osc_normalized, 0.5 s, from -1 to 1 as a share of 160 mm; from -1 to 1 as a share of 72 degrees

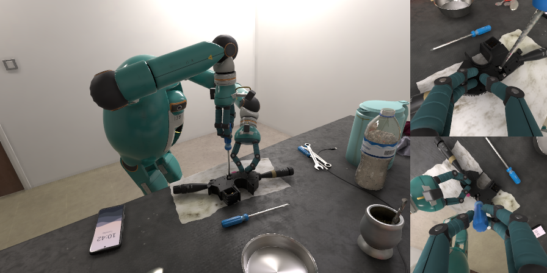R 448 -349 204, 0 -1 -100, -13 -99 1, 9, tips 0 -14 144, 12 14 146, -12 11 146. L 494 -313 58, 1 -72 -69, -100 -1 0, 2, tips 0 10 145, 12 -9 146, -12 -9 146. Camera 582 -973 493, -28 86 -42, 96 28 -8

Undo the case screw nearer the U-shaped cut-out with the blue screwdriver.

[0.002, -0.001, 0.006, -0.001, 0.006, 0.680, 1.00, 0.000, 0.000, 0.000, 0.000, 0.000, 0.000, 0.000, 0.000, 0.000, 0.000, 0.000, 0.000, 0.000, 0.000, 0.000, 0.91, 0.000, 0.000, 0.000, 0.000, 0.000, 0.000, 0.000, 0.000, 0.000]
